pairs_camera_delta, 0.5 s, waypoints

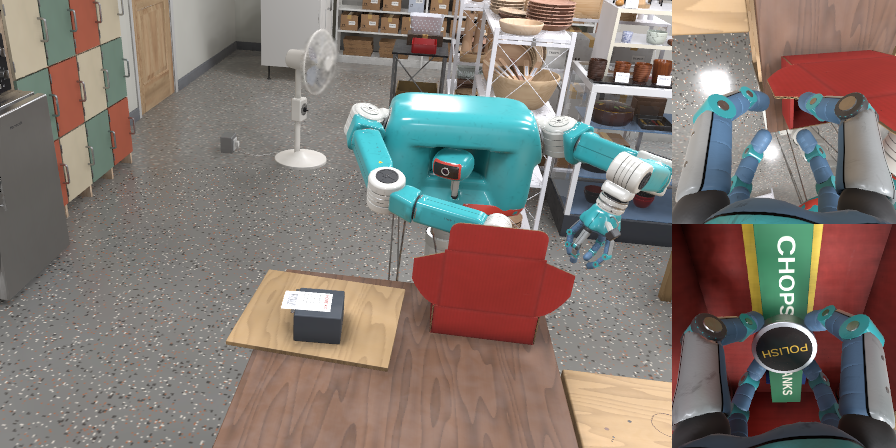R 366 207 1634, -4 89 45, 80 -24 55, 50, tips 0 -31 123, 32 0 123, 0 32 123, -31 0 123. L 543 73 1449, -29 84 46, -78 7 -62, 38, tips 0 26 123, 26 0 123, 0 -26 123, -26 0 123. Base. Camera 940, 4 -89 -45

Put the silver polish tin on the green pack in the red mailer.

R: position x=+0 y=+0 z=+0 rotation rx=-0.2 ry=+0.3 rz=+0.0 grip=+11 thumb thumb_x=+0 thumb_y=-6 thumb_z=+0 index index_x=+5 index_y=+0 index_z=+0 middle middle_x=+0 middle_y=+5 middle_z=+0 ring ring_x=-6 ring_y=+0 ring_z=+0 | L: position x=-1 y=+0 z=+0 rotation rx=-0.3 ry=-0.1 rz=-0.2 grip=+1 index index_x=+1 index_y=+0 index_z=+0 middle middle_x=+0 middle_y=-1 middle_z=+0 ring ring_x=-1 ring_y=+0 ring_z=+1 | base forward=+0 left=+0 turn_left=+0.0
